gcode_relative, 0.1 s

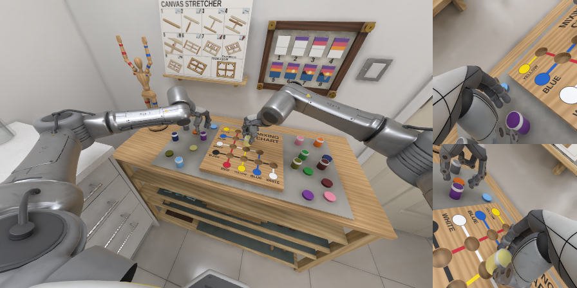R 665 43 105, 2 1 -100, 87 50 2, 27, tips 15 27 134, 25 71 136, 7 71 136, -11 47 60. L 703 277 79, 2 -1 -100, -96 26 -2, 47, tips 13 -19 134, 26 -82 136, 6 -82 135, -11 -43 72. Base. Camera 136 27 529, 71 22 -67, 30 -95 0

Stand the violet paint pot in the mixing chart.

T1 G91 G1 X0.2 Y0.2 Z-9.5 A0.0 B0.0 C0.0 S12.7
T2 G91 G1 X0.3 Y0.1 Z-8.6 A0.0 B0.0 C0.0 S38.6
T2 M100 (index) 0.0 1.6 0.0
T2 M100 (middle) 0.0 1.4 0.0
